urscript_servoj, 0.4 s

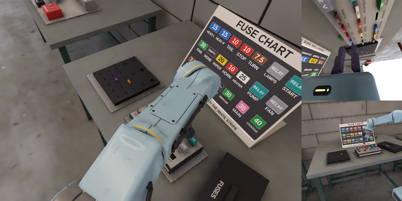R joints -41 23 -18 82 7 80 -91, 511 328 101, 1 39 -92, -100 9 2, 17. Torso joints 314. Base. Camera 253 67 585, 37 51 -78, 82 -57 2
servoj([-0.7222, 0.4044, -0.3091, 1.4255, 0.1238, 1.3920, -1.5943])
rq_move(196)
set_torso([0.314])
set_base([0.000, 0.000, 0.0000])

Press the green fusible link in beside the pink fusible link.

servoj([-0.7924, 0.6929, -0.3536, 0.9451, -0.2624, 1.7999, -1.5007])
set_base([0.000, 0.000, -0.0004])
